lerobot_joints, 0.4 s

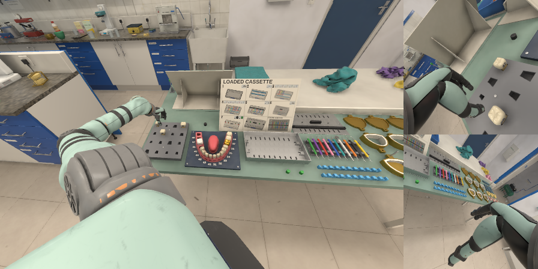R joints 35 -12 18 130 59 -164 57, 439 -224 1041, 0 0 -100, 100 0 0, 81, tips 13 -10 103, 18 89 104, 3 90 105. L joints -29 64 26 81 82 -50 18, 265 712 881, 0 -1 -100, -85 -53 0, 22, tips 12 -15 104, 13 -64 105, 6 -36 62. Torso joints 302. Base. Head 52 45. Camera 77 66 1430, 39 55 -74, 78 -62 -5
{"right_j1.pos": 35.3, "right_j2.pos": -12.0, "right_j3.pos": 18.0, "right_j4.pos": 130.4, "right_j5.pos": 59.2, "right_j6.pos": -163.9, "right_j7.pos": 56.7, "right_grip.pos": 100, "right_thumb_x.pos": 12.6, "right_thumb_y.pos": -10.3, "right_thumb_z.pos": 103.3, "right_index_x.pos": 17.8, "right_index_y.pos": 89.0, "right_index_z.pos": 104.3, "right_middle_x.pos": 3.4, "right_middle_y.pos": 89.6, "right_middle_z.pos": 105.3, "left_j1.pos": -28.5, "left_j2.pos": 63.8, "left_j3.pos": 26.1, "left_j4.pos": 80.5, "left_j5.pos": 81.9, "left_j6.pos": -50.4, "left_j7.pos": 18.4, "left_grip.pos": 28, "left_thumb_x.pos": 12.1, "left_thumb_y.pos": -15.1, "left_thumb_z.pos": 104.4, "left_index_x.pos": 12.5, "left_index_y.pos": -63.6, "left_index_z.pos": 105.0, "left_middle_x.pos": 5.6, "left_middle_y.pos": -36.2, "left_middle_z.pos": 61.9, "t1.pos": 301.5, "forward.pos": 0.0, "left.pos": 0.0, "turn_left.pos": 0.0, "pan.pos": 51.5, "tilt.pos": 44.9}

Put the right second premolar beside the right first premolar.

{"right_j1.pos": 35.4, "right_j2.pos": -12.0, "right_j3.pos": 18.0, "right_j4.pos": 130.4, "right_j5.pos": 59.3, "right_j6.pos": -163.9, "right_j7.pos": 56.7, "right_grip.pos": 100, "right_thumb_x.pos": 12.6, "right_thumb_y.pos": -10.3, "right_thumb_z.pos": 103.3, "right_index_x.pos": 17.8, "right_index_y.pos": 89.0, "right_index_z.pos": 104.3, "right_middle_x.pos": 3.4, "right_middle_y.pos": 89.6, "right_middle_z.pos": 105.3, "left_j1.pos": -18.7, "left_j2.pos": 64.5, "left_j3.pos": 22.4, "left_j4.pos": 61.9, "left_j5.pos": 79.8, "left_j6.pos": -48.8, "left_j7.pos": 18.5, "left_grip.pos": 28, "left_thumb_x.pos": 12.2, "left_thumb_y.pos": -14.8, "left_thumb_z.pos": 104.4, "left_index_x.pos": 12.5, "left_index_y.pos": -63.7, "left_index_z.pos": 105.0, "left_middle_x.pos": 5.5, "left_middle_y.pos": -36.9, "left_middle_z.pos": 61.3, "t1.pos": 301.5, "forward.pos": -0.1, "left.pos": 0.0, "turn_left.pos": 0.0, "pan.pos": 51.5, "tilt.pos": 44.9}
